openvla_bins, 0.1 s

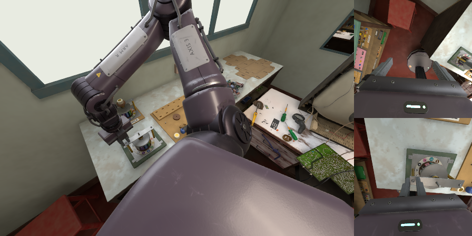R -236 107 535, 0 63 77, 64 -59 49, 16. L -474 207 186, 0 64 77, 45 -69 57, 110. Base. Head -63 50. Camera 612, 0 -64 -77

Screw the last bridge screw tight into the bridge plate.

128 128 128 128 100 94 36 128 128 128 128 128 128 255 128 128 128 128 128
